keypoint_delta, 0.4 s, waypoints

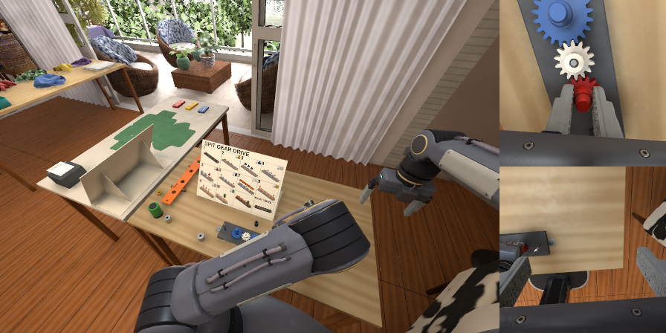R 400 477 313, 0 100 0, 94 0 -35, 110. L 178 776 289, -6 100 5, 62 0 79, 19. Base. Camera 1598, 0 71 71, 100 0 0

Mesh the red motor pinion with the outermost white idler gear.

R500500500 L500502500509499513491499489 B500500500
